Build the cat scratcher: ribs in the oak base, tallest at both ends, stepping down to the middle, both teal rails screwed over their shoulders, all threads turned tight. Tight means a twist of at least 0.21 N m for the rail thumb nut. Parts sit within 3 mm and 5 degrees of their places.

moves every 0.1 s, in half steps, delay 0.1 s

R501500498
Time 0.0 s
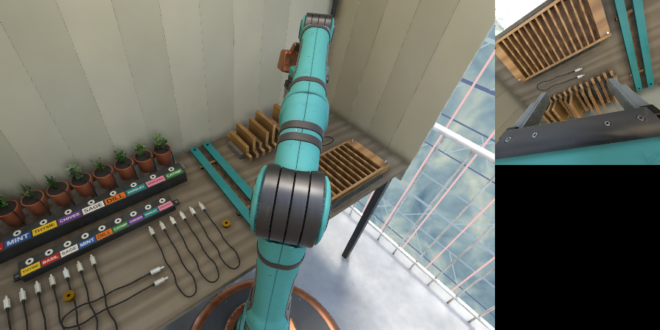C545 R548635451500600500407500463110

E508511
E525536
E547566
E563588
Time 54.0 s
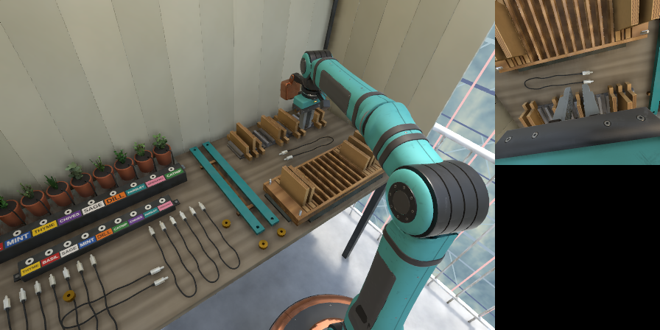C545 R553663459501600500418500443019

R369496530
R369498530
R369502530
R373510528
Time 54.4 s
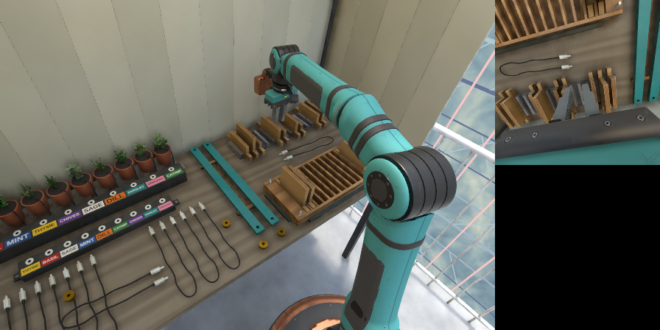C545 R529662465501600500418500443019

R381526527
R401548523
R434572515
R468586507
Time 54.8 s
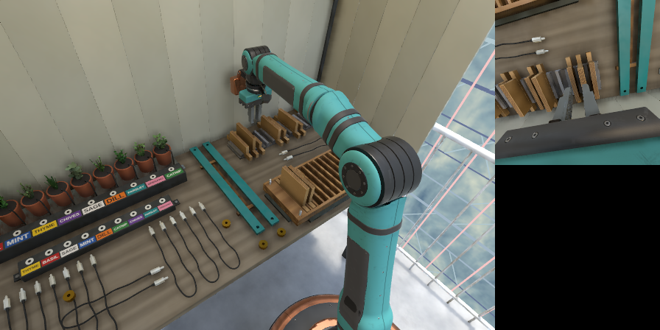C545 R508668470501600500418500443019

R490588500
R498574499
R501554498
R501534498
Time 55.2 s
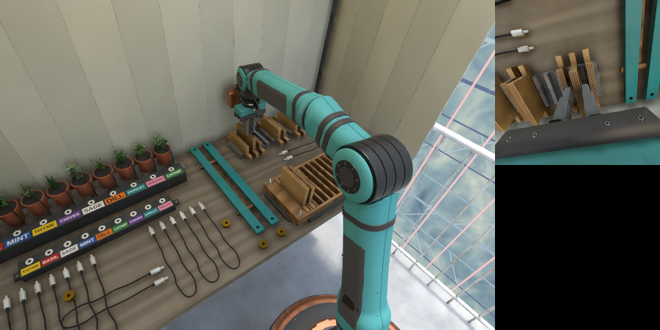C545 R506682470500600500418500443019

R501516498
hold
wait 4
R503500500
hold
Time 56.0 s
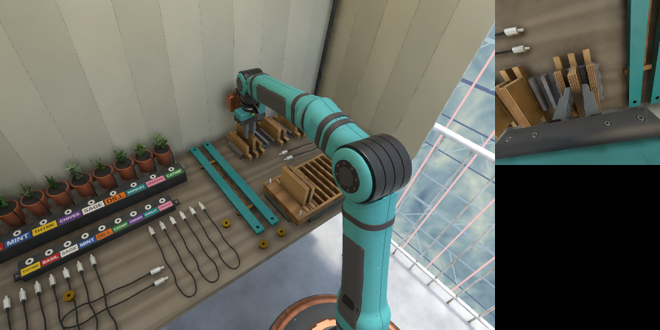C545 R506685470500600500418500443019

hold
hold
R501500498500500500492
hold
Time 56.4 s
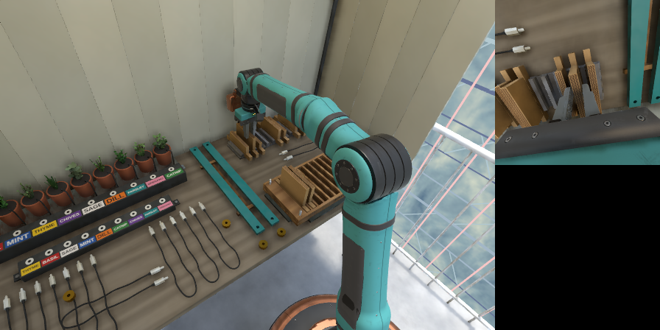C545 R506685471500600500418500443019

R501500498500500500497
hold
R501500498500500500497
R501490498500500500497
R501476498500500500497
R501448498
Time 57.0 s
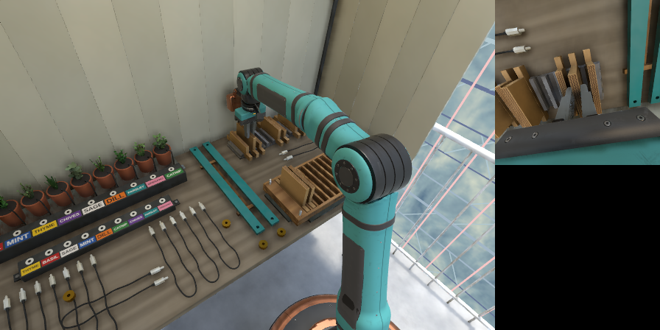C545 R506685471500600500418500443013

R501422498
R509406487
R522408472
R545422446
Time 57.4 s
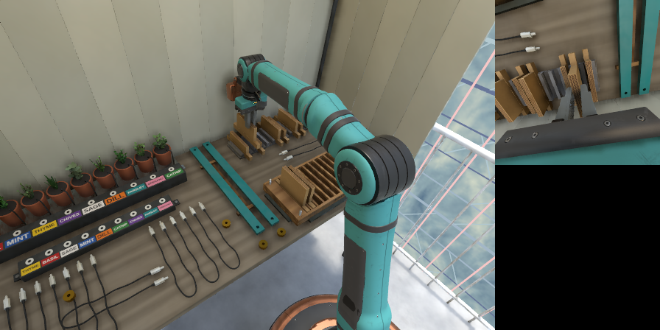C545 R507671470500600500418500443013

R563438427
R575456411
R581470405
R583480402
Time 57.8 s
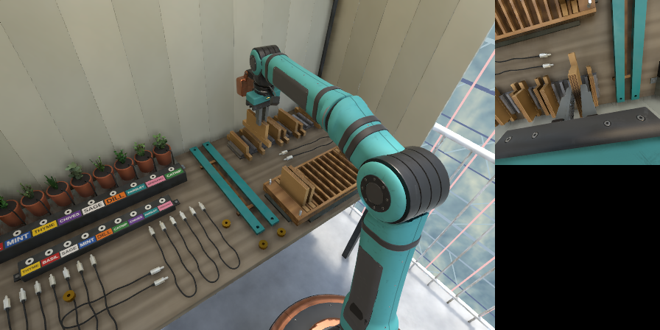C545 R518660457500600500418500443013

R583482402
R583484402
R583484402
R583484402
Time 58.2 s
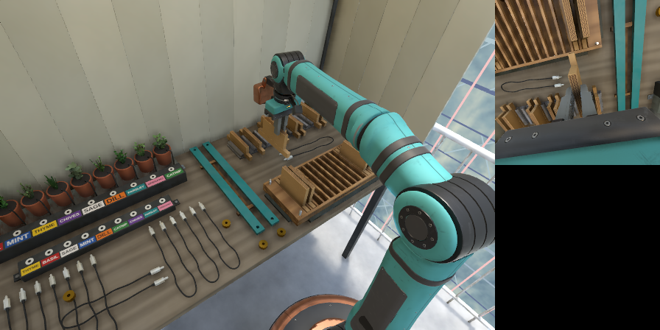C545 R533657439500600500418500443013

R583484402
R583490402
R582500404
R574518412
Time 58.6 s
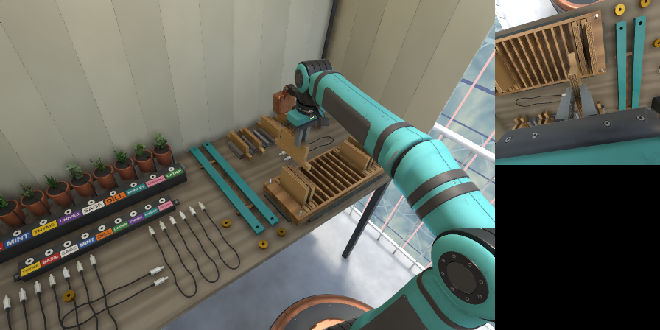C545 R548655422500600500418500443013

R562536426
R540562450
R521582473
R509588491
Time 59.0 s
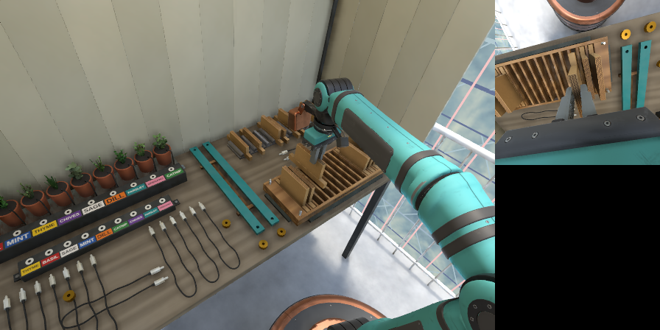C545 R558662410500600500418500443013

R502582497
R501560498
R500542497
R500520500
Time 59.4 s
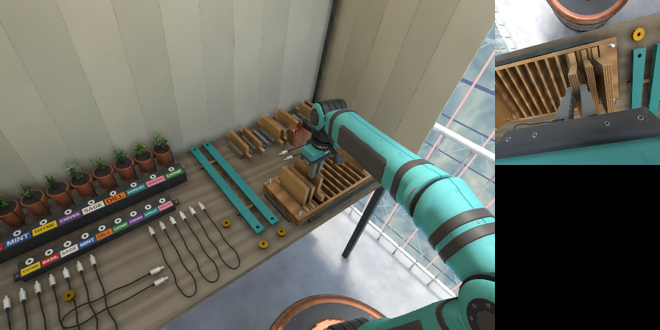C545 R559676409500600500418500443013

hold
hold
hold
R501510498
R501518498
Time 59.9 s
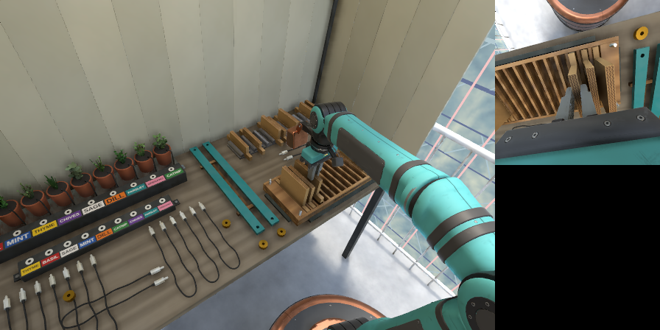C545 R559678409500600500418500443013

R500528500
R500530500
R500530500
R501526498
